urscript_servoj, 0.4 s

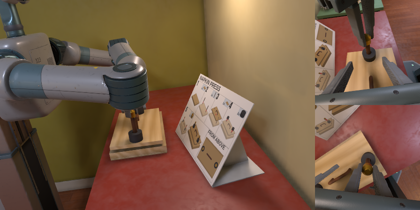R joints 83 23 -81 128 88 -98 144, 431 -43 189, 0 1 -100, -64 -77 -1, 29. L joints 60 49 -70 136 79 -56 -7, 432 39 175, 4 -71 -70, -100 -5 0, 84. Torso joints 749. Base. Camera 557 -965 565, -2 93 -36, 99 -3 -14
servoj([1.4472, 0.4032, -1.4167, 2.2296, 1.5354, -1.7143, 2.5113]) # right
rq_move(197) # right
servoj([1.0442, 0.8599, -1.2140, 2.3693, 1.3732, -0.9846, -0.1167]) # left
rq_move(87) # left
set_torso([0.749])
set_base([0.000, 0.000, 0.0000])

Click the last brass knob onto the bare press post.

servoj([1.4376, 0.4009, -1.4277, 2.2251, 1.5257, -1.7147, 2.5090]) # right
rq_move(255) # right
set_base([0.000, 0.000, -0.0002])
